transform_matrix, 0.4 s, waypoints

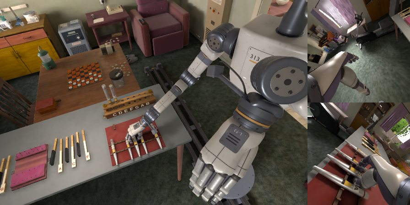R 516 -433 830, 19 -8 -98, 90 -38 20, 24, tips 15 27 124, 24 66 126, 7 65 125, -10 40 66, -21 39 60. L 572 88 1416, 0 0 -100, -100 0 0, 96, tips 15 12 123, 21 -106 124, 4 -106 125, -13 -107 122, -28 -104 102. Base. Camera 748 147 1816, -40 -55 -74, -74 67 -10
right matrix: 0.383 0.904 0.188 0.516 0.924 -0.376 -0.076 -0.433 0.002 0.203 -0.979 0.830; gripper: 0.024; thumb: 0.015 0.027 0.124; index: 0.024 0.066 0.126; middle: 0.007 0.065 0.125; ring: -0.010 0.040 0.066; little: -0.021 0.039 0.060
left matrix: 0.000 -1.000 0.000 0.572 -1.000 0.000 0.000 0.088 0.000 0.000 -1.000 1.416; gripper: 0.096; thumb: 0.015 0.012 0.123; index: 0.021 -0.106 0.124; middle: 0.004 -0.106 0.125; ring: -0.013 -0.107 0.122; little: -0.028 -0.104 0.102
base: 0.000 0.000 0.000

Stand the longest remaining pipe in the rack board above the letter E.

right matrix: 0.384 0.904 0.188 0.516 0.923 -0.376 -0.077 -0.433 0.001 0.203 -0.979 0.830; gripper: 0.004; thumb: 0.016 0.036 0.122; index: 0.023 0.059 0.124; middle: 0.006 0.058 0.123; ring: -0.010 0.040 0.065; little: -0.022 0.039 0.059
left matrix: -0.001 -1.000 0.000 0.572 -1.000 0.001 -0.001 0.088 0.001 0.000 -1.000 1.416
